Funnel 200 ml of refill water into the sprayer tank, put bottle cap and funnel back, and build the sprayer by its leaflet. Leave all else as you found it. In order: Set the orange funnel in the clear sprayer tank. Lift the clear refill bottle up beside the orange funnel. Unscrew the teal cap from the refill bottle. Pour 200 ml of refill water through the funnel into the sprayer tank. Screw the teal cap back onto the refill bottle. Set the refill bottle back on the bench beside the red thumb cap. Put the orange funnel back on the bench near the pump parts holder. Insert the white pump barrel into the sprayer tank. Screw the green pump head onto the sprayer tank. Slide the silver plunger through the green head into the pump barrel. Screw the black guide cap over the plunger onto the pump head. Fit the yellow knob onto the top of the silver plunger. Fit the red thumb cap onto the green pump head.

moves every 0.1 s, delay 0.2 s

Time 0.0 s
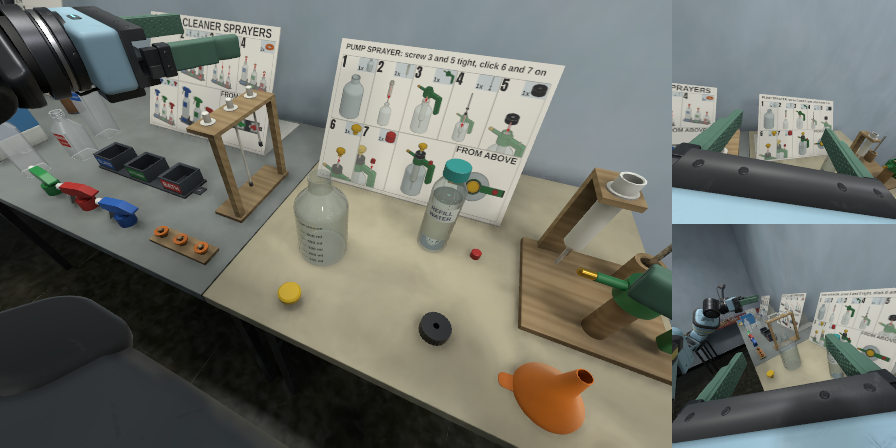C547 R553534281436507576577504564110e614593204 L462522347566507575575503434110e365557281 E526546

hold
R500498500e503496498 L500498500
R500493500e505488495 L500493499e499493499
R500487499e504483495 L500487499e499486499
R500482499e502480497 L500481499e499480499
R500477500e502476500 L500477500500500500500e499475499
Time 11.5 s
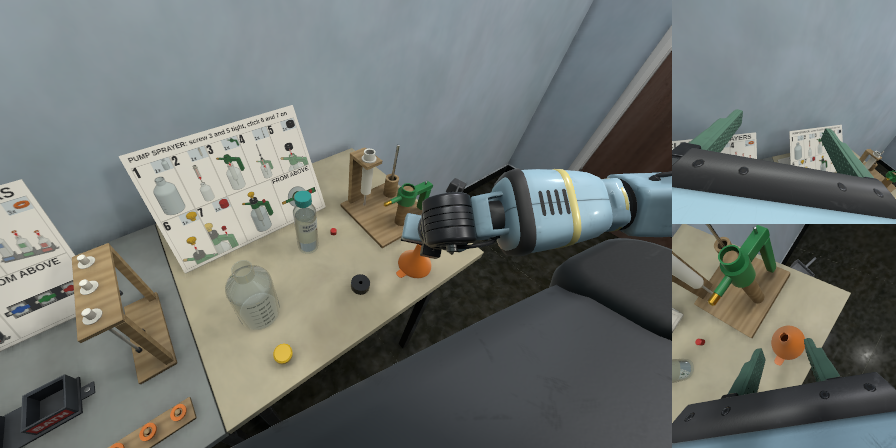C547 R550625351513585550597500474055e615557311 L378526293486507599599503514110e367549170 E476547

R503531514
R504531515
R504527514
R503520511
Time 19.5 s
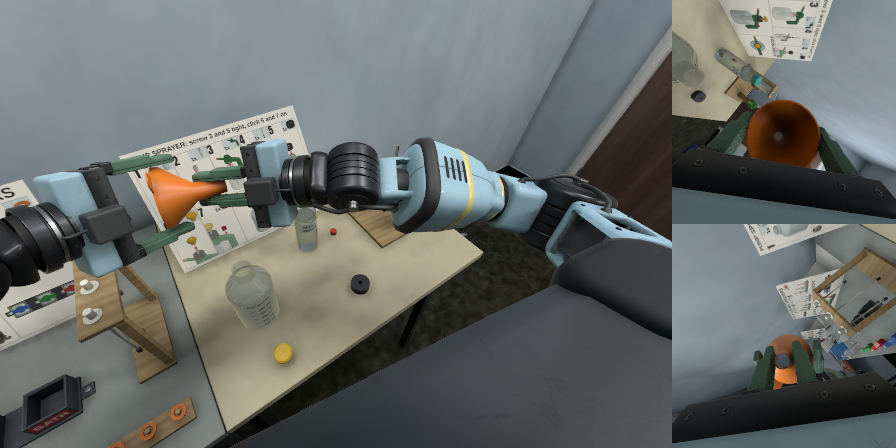C547 R452568329401515506511590459024e581575324 L447566326550531581489410542084e387594227 E476547

hold
L500500500501500500497
hold
R500500500499500500505 L500500500500500500497
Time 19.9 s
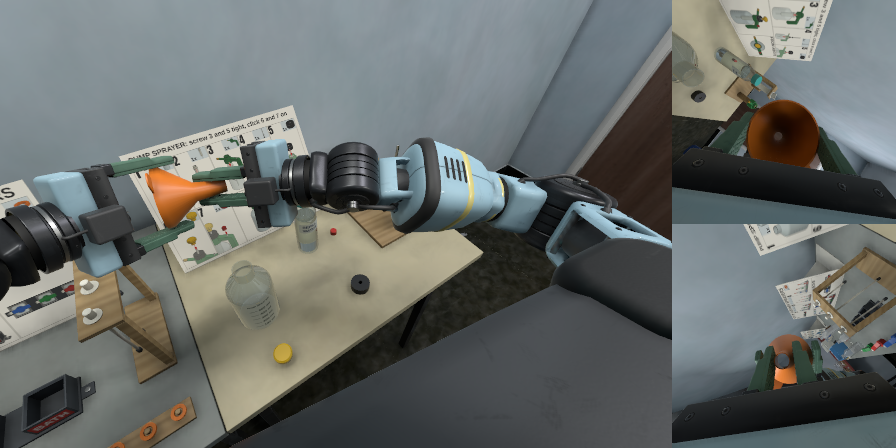C547 R452568329401515506511590459024e581575324 L447566326550531581489410542081e387594227 E476547

hold
L500500500500500500497
L500500500500500500497
hold
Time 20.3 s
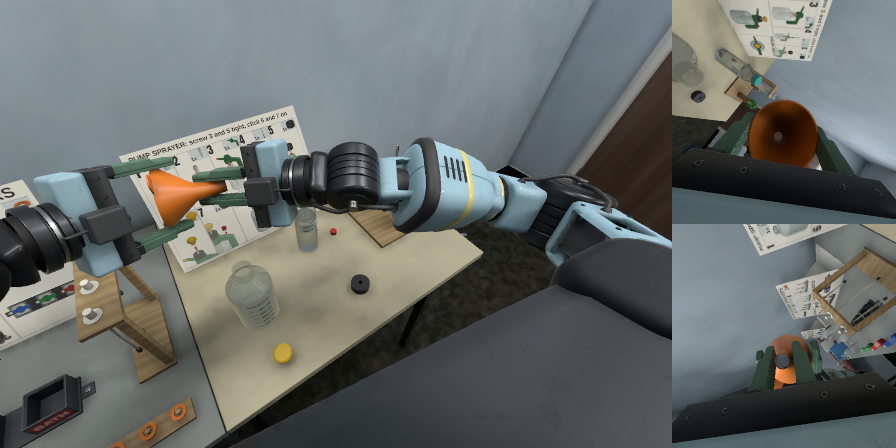C547 R452568329401515506511590458023e581575324 L447566326550531581489410542078e387594227 E476547

L500500500500500500497
hold
hold
hold
R500500500500500500533
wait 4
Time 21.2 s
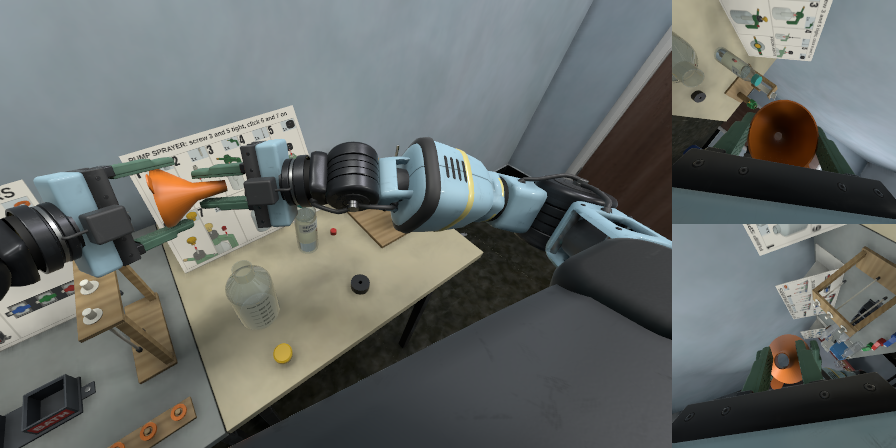C547 R452568329401515506511590458047e581575324 L447566326550531581489410542079e387594227 E476547

hold
R505499499
R517498499
R528498498503499500500
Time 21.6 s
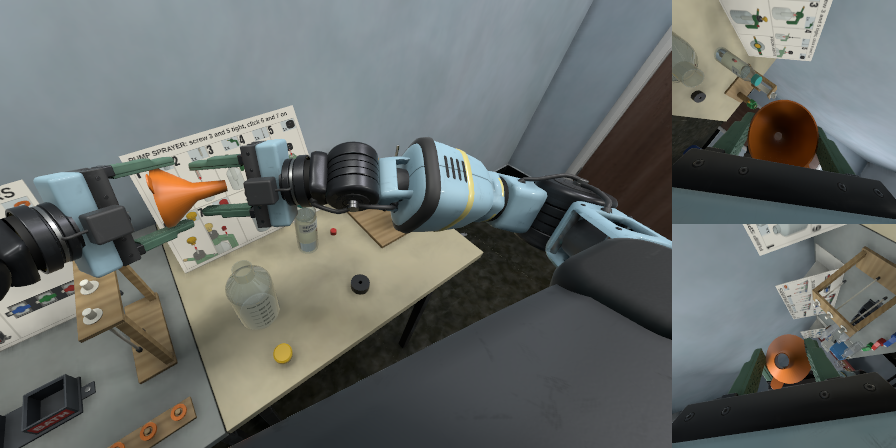C547 R452568329401515506511590458056e582575324 L447566326550531581489410542079e387594227 E476547

R536500497510497499500e539474495
R534503496517494497500e538463496 L501500501500501502500
R524507497522492496500e526460498 L502500504500503506500
R515510497525491496500 L503501506499505509500
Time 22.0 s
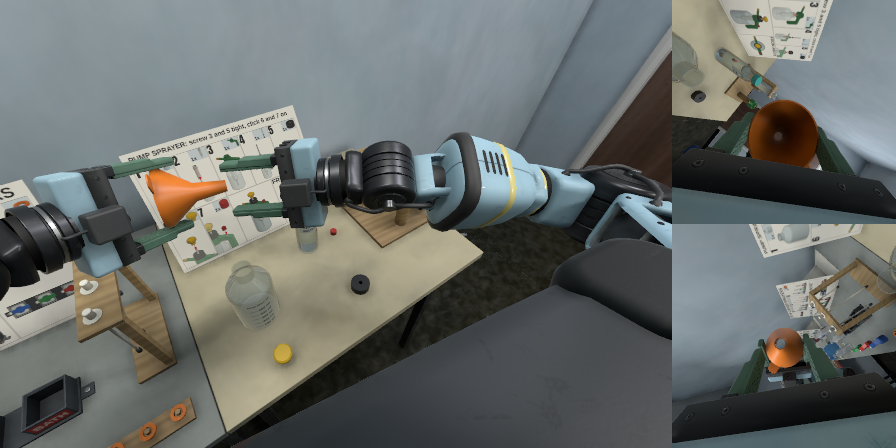C547 R467568328401516505514595472056e597565321 L447566327551532580491410542079e386593229 E476547

R511511498523492496500 L502503508498506510500
R509509498519493496500 L503502508498506511500
R507507498516494497500 L504501508499506511500
R507506499514495497500 L504501508499506511500
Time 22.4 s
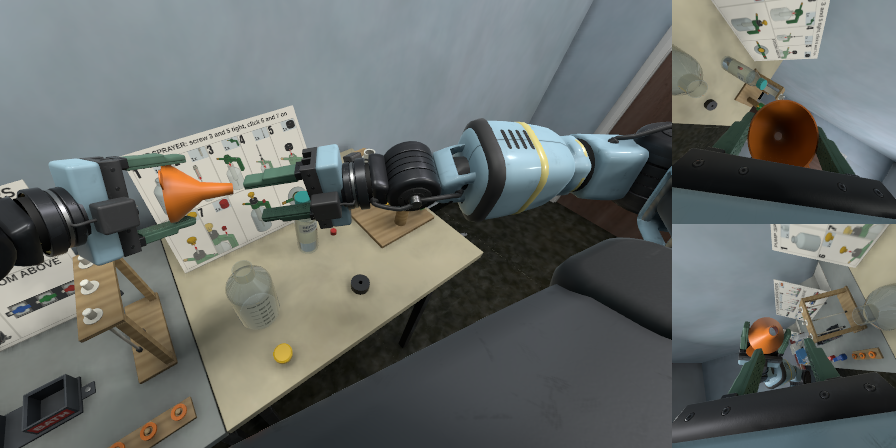C548 R472572326402520499520598507056e601548321 L449566329552541575508410543079e385587234 E476547

R507508499514495497500 L503502508499506511500
R509510499518494496500 L504502509499508514500
R514518498526491495500 L506505513499512522500
R517523498534488494500 L508507515499516529500
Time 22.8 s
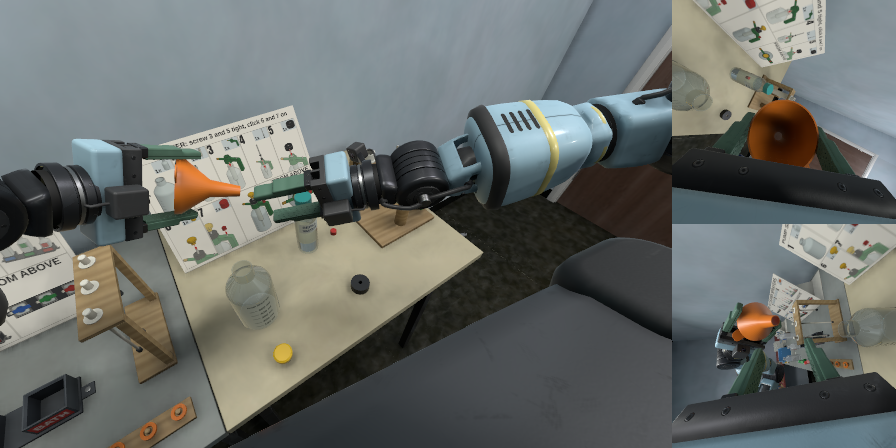C548 R475575326403525497523592532056e601535321 L451567333551552568530414542079e385581241 E476547

R519528498536487493500 L509510511500517532500
R519531498536487493500 L508513503501517532500
R518533498537488494500 L506516495501517532500
R517534499536488494500 L506518490502518532500
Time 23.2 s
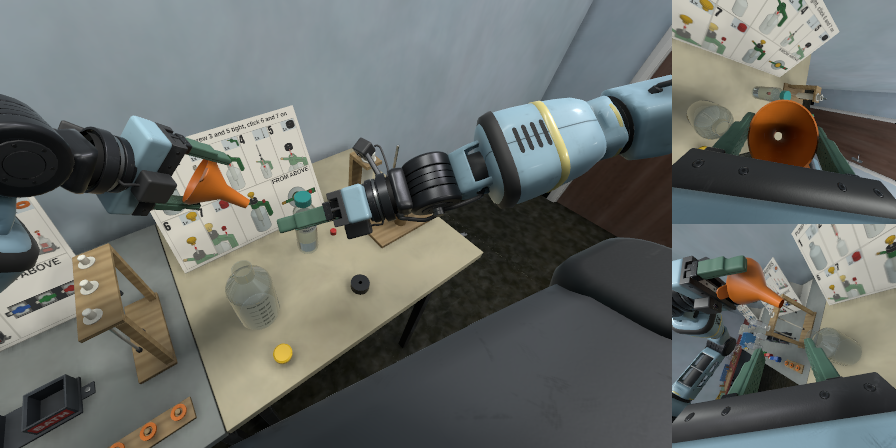C548 R483587324407536495519560578056e602531319 L455572337538573557574439528079e389568253 E476547

R517534500533488494500 L507520485504518531500
R515529499529490494500 L506522483504517530500
R511521499521493496500 L505523484504515527500
R506512500513495498500 L504523488504511520500
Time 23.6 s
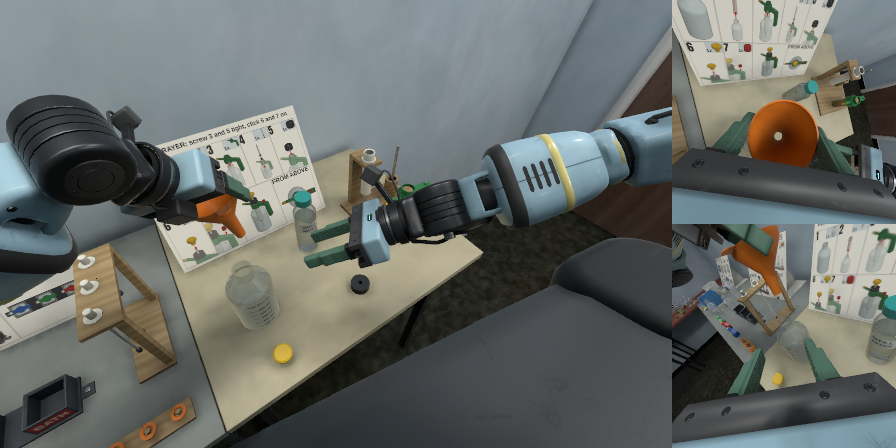C548 R491601324411545501507512599056e607540317 L457581331515582555598481501079e390562256 E476547

R502506500 L502522494502506510500
L500518498
L500510499
hold
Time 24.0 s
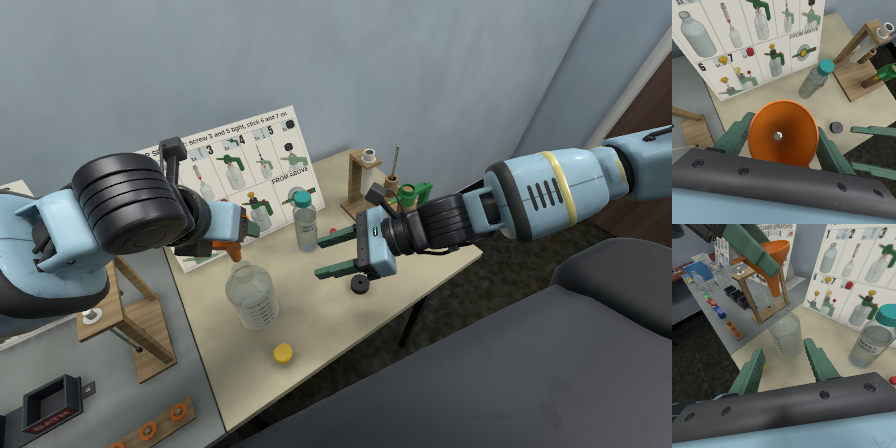C548 R492605324412547502502500600056e608542316 L458590328505582557600500490079e391563256 E476547

hold
hold
L500513501
L500526500
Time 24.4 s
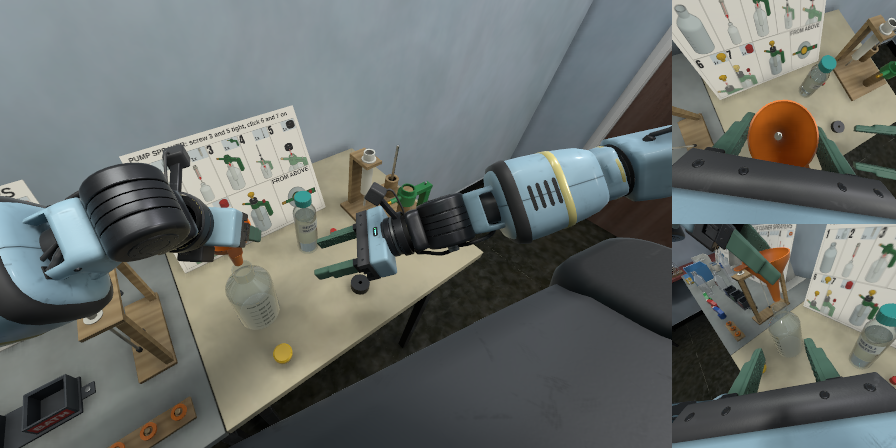C548 R492604324412547502502500600056e608542316 L459591328506582557600500490079e391564256 E476547

L500532499
L501531500
L501524500
L500515499
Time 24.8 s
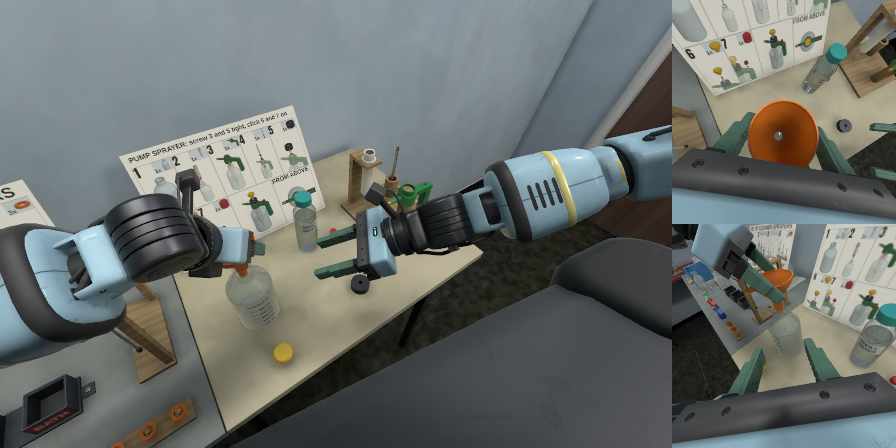C548 R492604324412547502502500600056e608542316 L459605328506582557600500491079e391570254 E476547

hold
L500502500
hold
hold
L500500500500500500500
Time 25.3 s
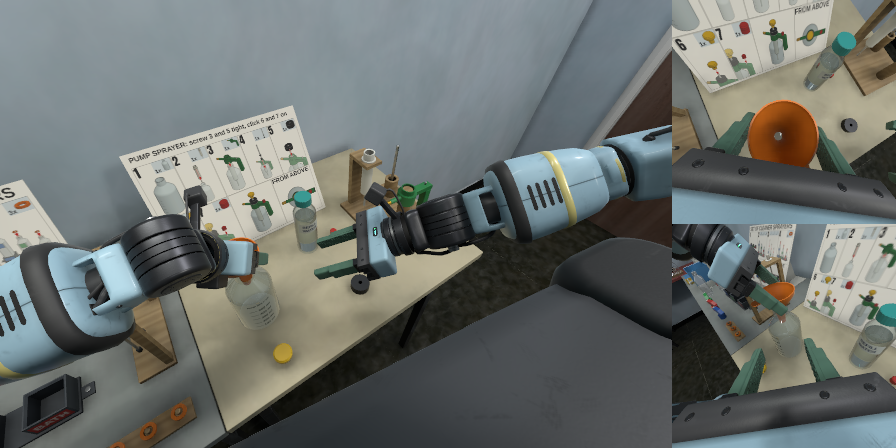C548 R492604324412547502502501600056e608542316 L459607328506582558600500491079e391572253 E476547

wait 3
R502503510501501499505 L500500500500500500531
R503507521501503499515 L500499499
R505511533500504499500 L499491493
R506514542499505499512 L497481487499501500500
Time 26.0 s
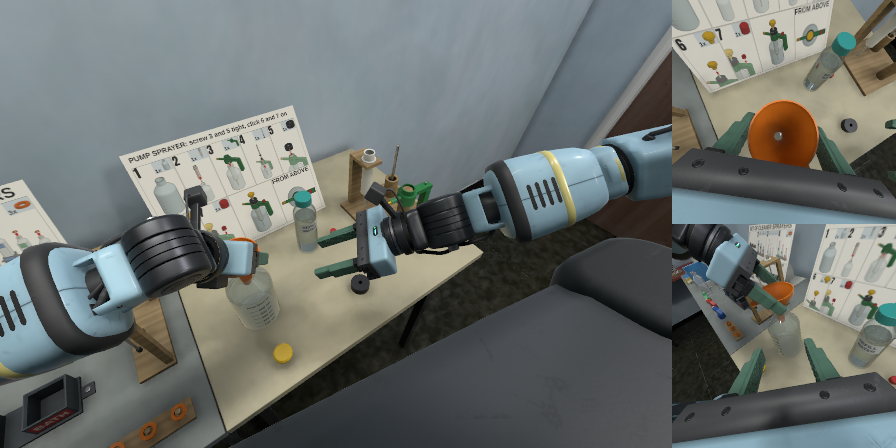C548 R493605327412547503504499600066e608542317 L459607328506582558600500491089e391572253 E476547

R507514548500506499500 L487470484500504500500
R507515550500507499511e485497509 L475464484501508500500
R507515550500507499500e482498510 L464463487501512500500
R506516549500506499507 L457465490501515500500
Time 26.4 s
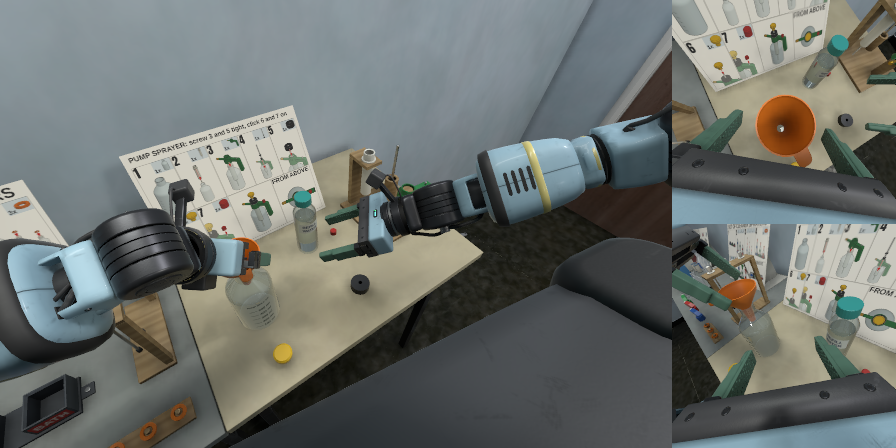C548 R496612346413549510512500599090e602540320 L455597322508581557599500486110e383566248 E476547

R505520541500505499500 L456466492502515499500
R504523530501504499500 L459468493502514499500
R503522516 L469475495501511499500
R502518505500501500500 L480484496501507499500
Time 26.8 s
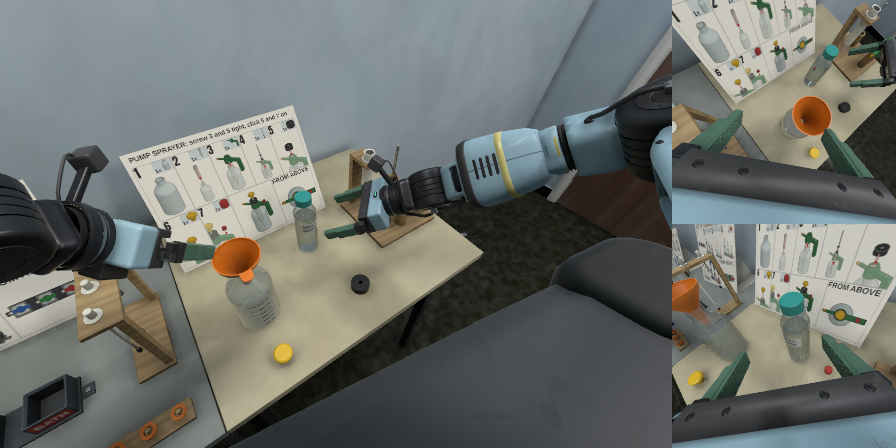C548 R498620365415550517520500598101e593543325 L437582318521580556594500465110e371557231 E476547

R501511500 L490493498
R500503499500501500500 L496497500500501500500
hold
hold
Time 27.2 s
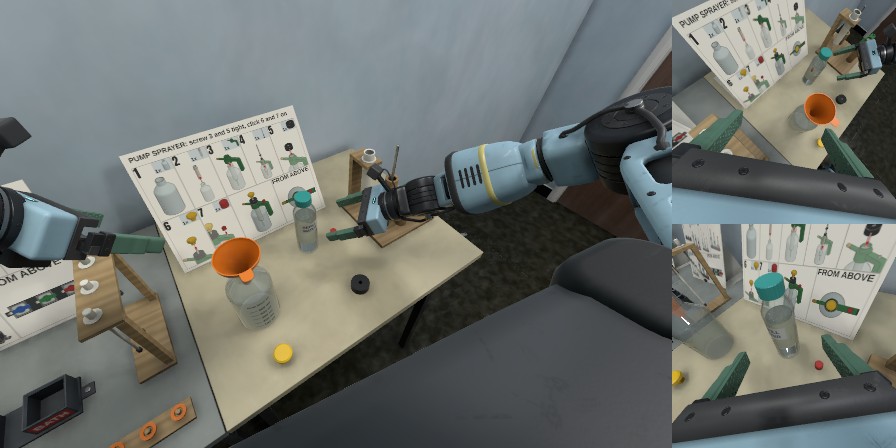C547 R498627368415550518520500598101e592547326 L429576316527579555590500457110e369555226 E476547

R492510502501500504500 L501501500
R483520503502500509500
R477528504502500512500
R473528506503500513500
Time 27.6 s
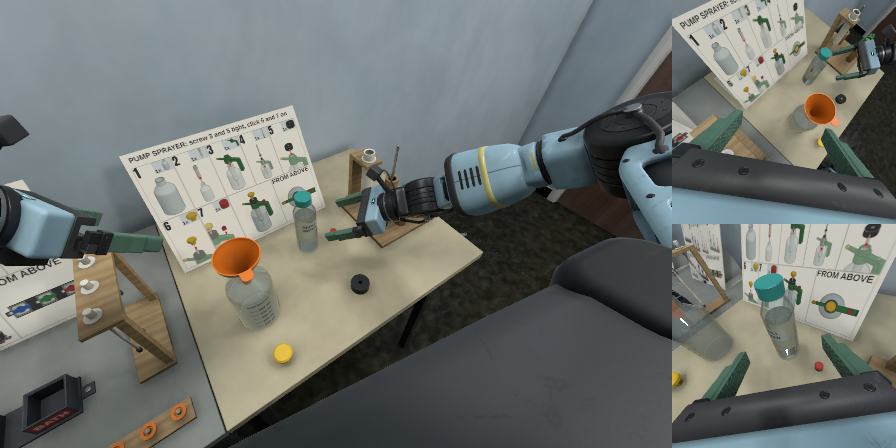C548 R496629368413546519522500598101e590555325 L429576317527579555590500456110e368555227 E476547

R470524506502500510500
R470516506501500505500
R472510505
R478508504
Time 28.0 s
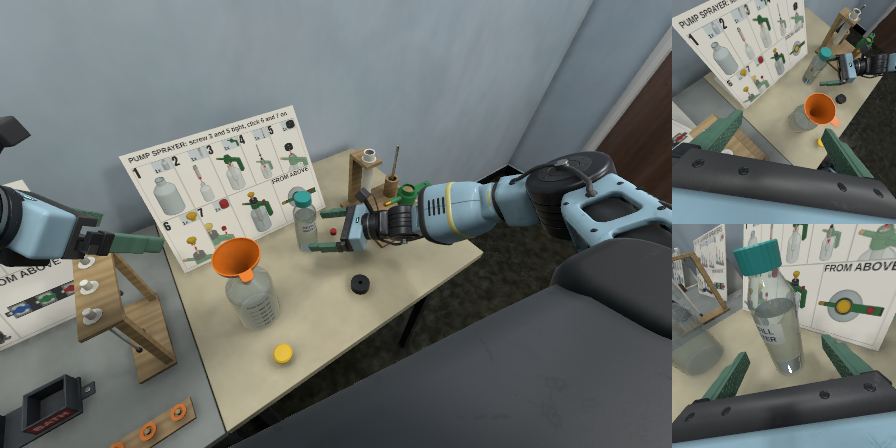C547 R484641371407532519520500598101e577571326 L429576316526579555590500457110e369555226 E476547

R488504503
R496501501
hold
R500500500500500500460
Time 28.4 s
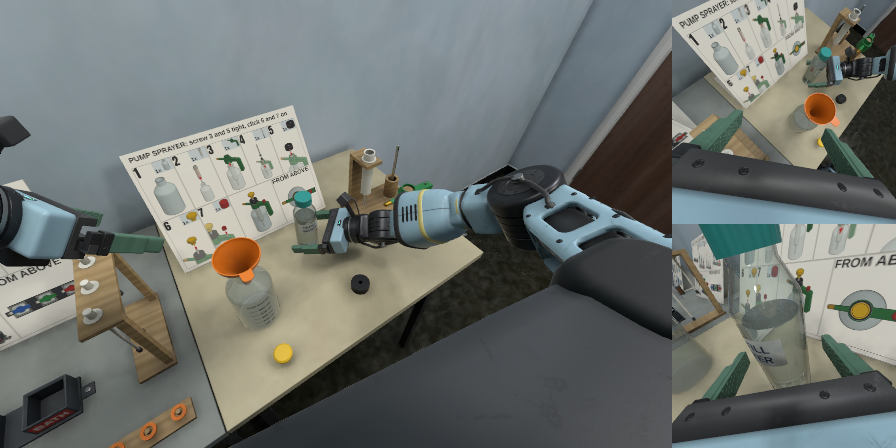C547 R477644373407531519521500598101e571574326 L429576317527579555590500457110e369555226 E476547

R500500500500500500460
R500500500500500500460
R500500500500500500460
R500500500500500500460
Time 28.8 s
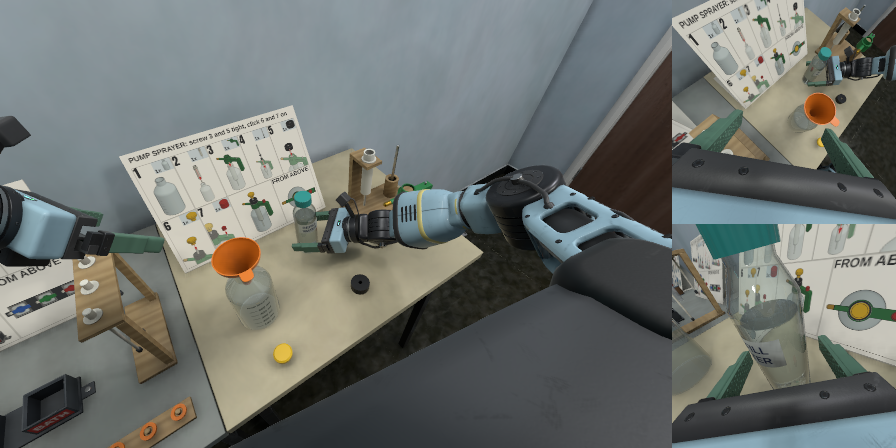C548 R477643372407531520521500598077e571573325 L429576317527579555590500456110e368555227 E476547

R500500500500500500460
R500500500500500500490
R500500500500500500490
R500500500500500500490
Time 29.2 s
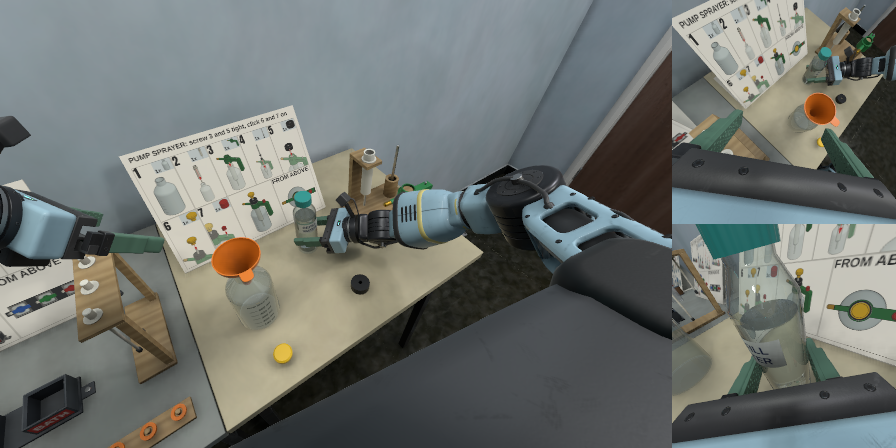C548 R477643372407531520521500598056e571573325 L429576317527579555590500456110e368555227 E476547

hold
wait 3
R500488499
R501474495 L502499500500500501497
R504463482 L510492501497501502500
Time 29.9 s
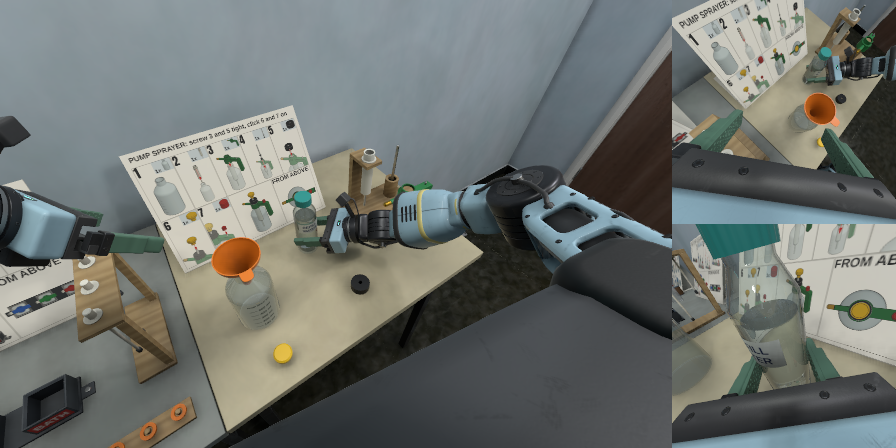C548 R477642372407532520521500598056e572572326 L429576317527579555590500456110e368555227 E476547

R507461465500498501500 L522485502494503503497
R508460457500497501500 L535477503491504504500
R508459454500497501500 L544471504489505505497
R508460452500497501500 L549468504487506507500
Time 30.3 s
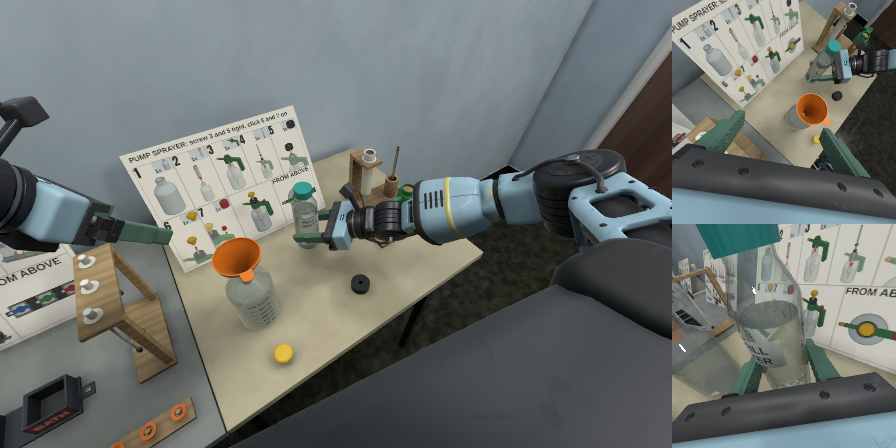C547 R479625360407531518519500598056e589565325 L438570317525584547588500453104e374551237 E476547

R508460451500497500500 L552471504486506508497
R508459452e533516474 L555479504486507509500
R508463453499498501500e527514476 L557488504486507509497
R507478458499498501500 L558498505486507510500
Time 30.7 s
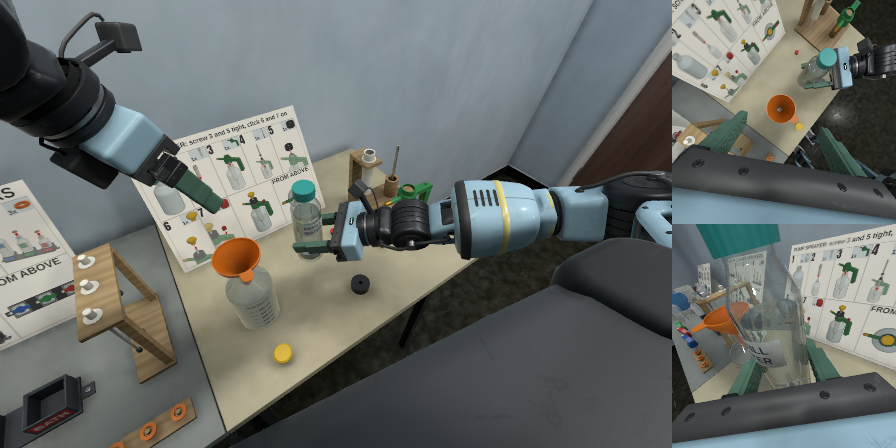C548 R483606338406532516516500599056e606569313 L461558318518595526583500444098e393536261 E476547

R505495464500498501500 L557507505487507510497
R503510475500498501500 L552514505488507510500e563490523
R502517484 L543518503490506508497e556489516
R501512492 L525521502495503505500e530493506
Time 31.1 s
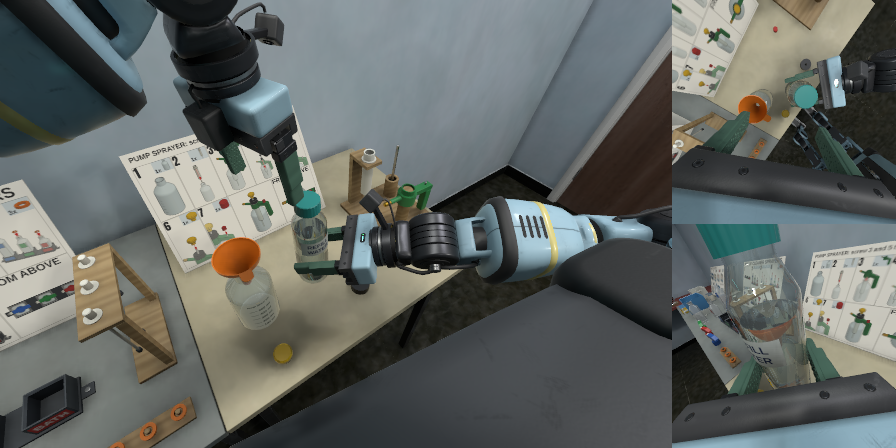C547 R485604323406531512513500599056e612576307 L485561320504600504577500436092e422529275 E476547

L507521501499501501497e506502502
L499513500
L499505500500500499497
hold
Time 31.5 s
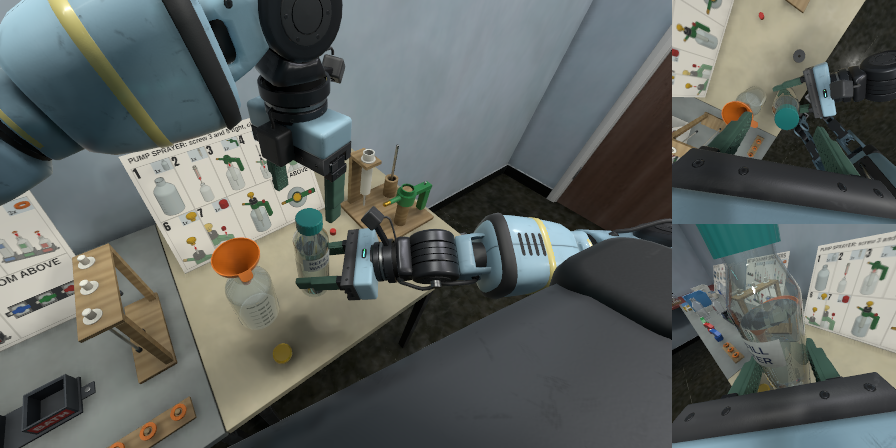C548 R485606321406531512513500599056e612578304 L491568320500600499574499433086e428528277 E476547

L501500499500500500497
hold
L499500500501500500497
hold
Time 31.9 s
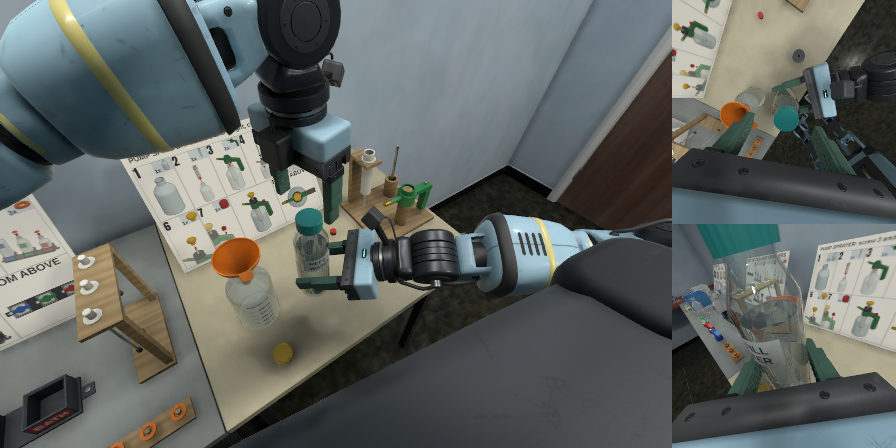C548 R485606321406531512513500599056e612577304 L492568320500600499574499433080e429528277 E476547

L500500500500500500497
hold
L500500500500500500497
hold
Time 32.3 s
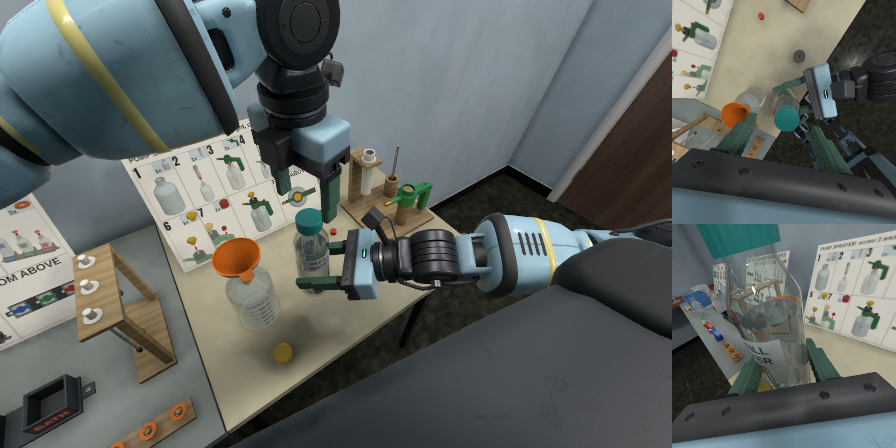C548 R486606321406531512513500599056e612577304 L492568320500600500574500433071e429528277 E476547

L500499500500500500497
hold
L500500500500500500497
hold
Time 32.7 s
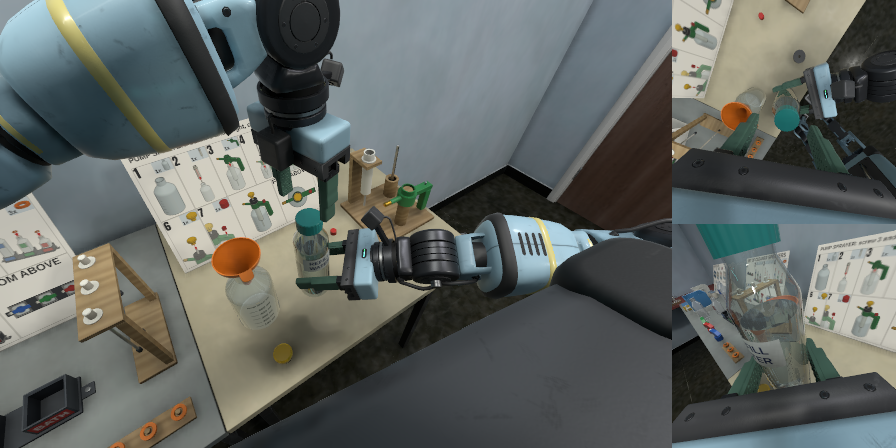C548 R486606321406531512513500599056e612577304 L492568320500600500574500433068e429528277 E476547

L500502499500500500495
L500510497500502500500
L500521496500503500500
L500525497500502500500
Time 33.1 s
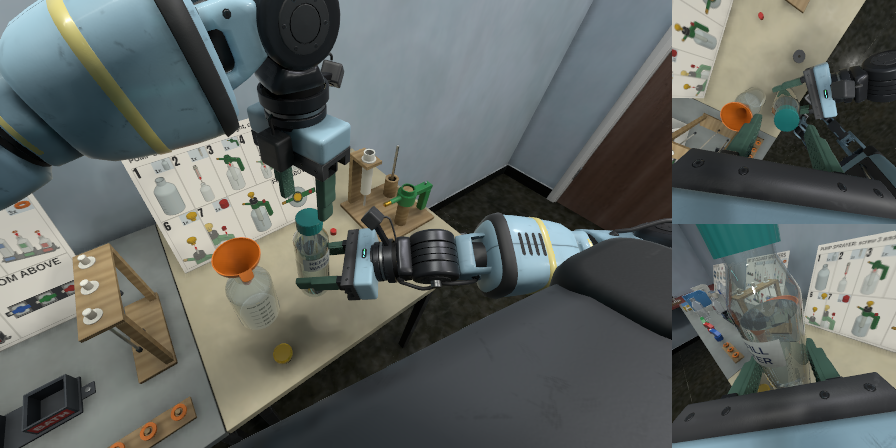C548 R486606321406531512513500599056e612577304 L492570320500600500573500432060e428529277 E476547

L500523499500501500500
L500514499
hold
hold
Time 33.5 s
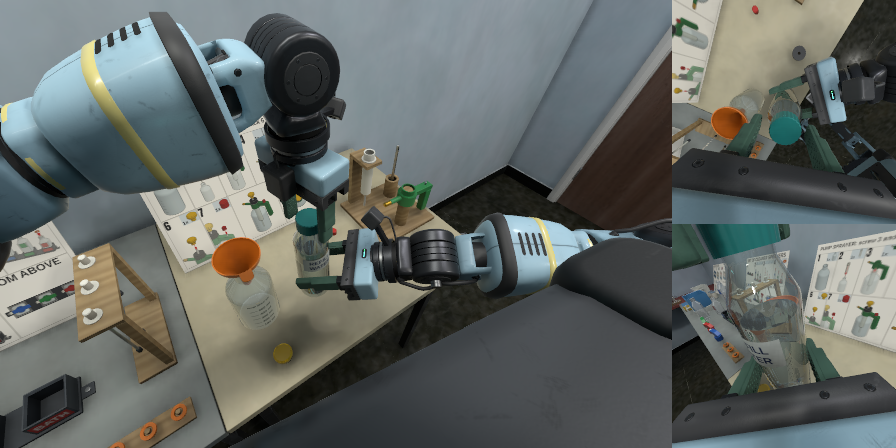C548 R486606321406531512513500599056e612577304 L492579319500600500572500430060e426535277 E476547

L500500500500500500460
L500500500500500500460
L500500500500500500460
L500500500500500500462
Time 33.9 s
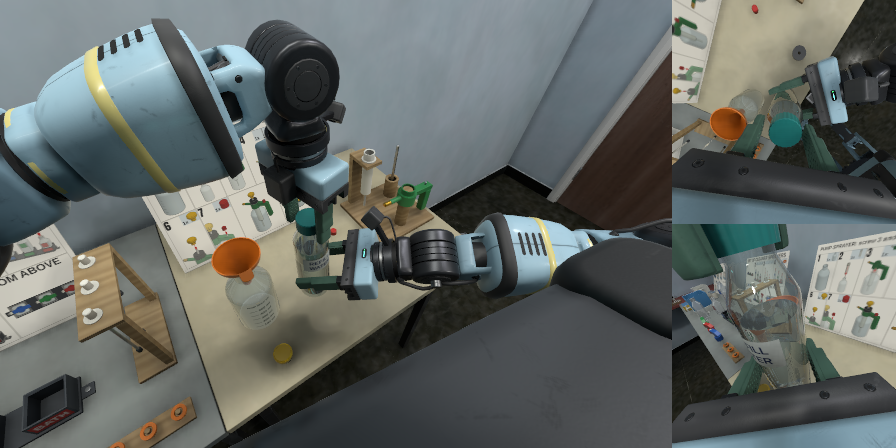C548 R486606321406531513513500599056e612577304 L492579319500600500572500430038e426535277 E476547

hold
L500500500500494500500
L500500500500487500500
L500500501500477500500e501496500
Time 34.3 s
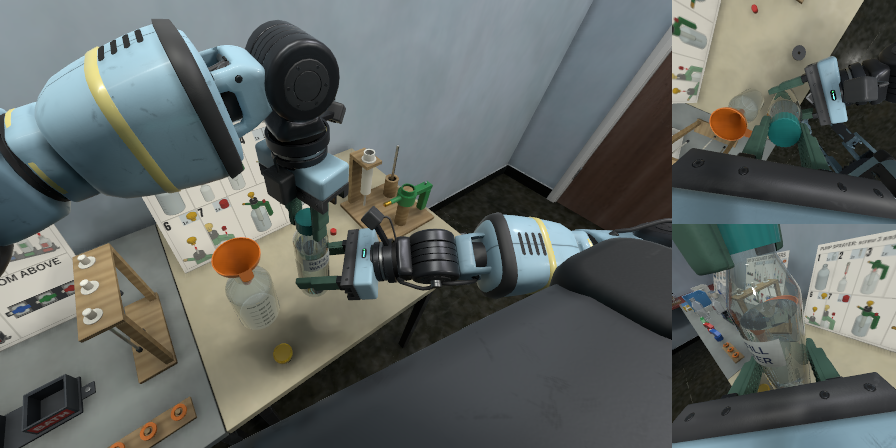C548 R485606320406531511512501599056e612577304 L492579319500600499573500432037e426535277 E476547

L500500502501468500500
L500499502501458499500
L500499501501450499500e498497499
L500499501501447499500
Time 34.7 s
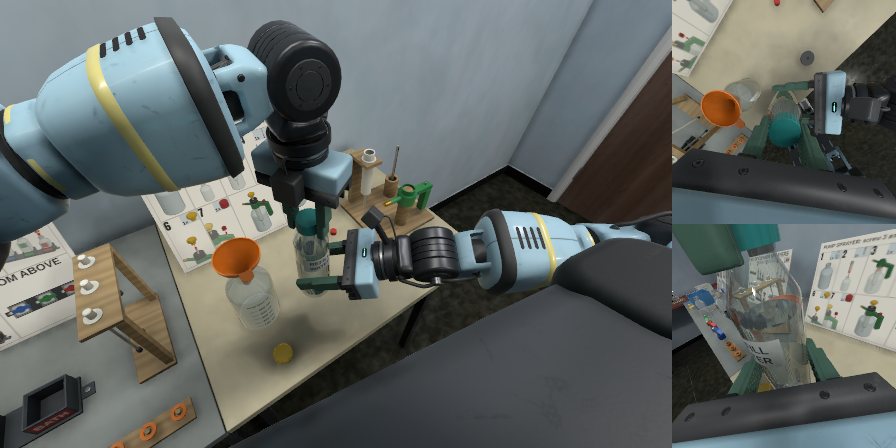C548 R486606321406531511512501599056e612575305 L492579319500600499595500468037e427534277 E476547

L500499501501448499500e498496499
L500500501501448498500
L500499501501448498500e496496498
L499499501501448499500
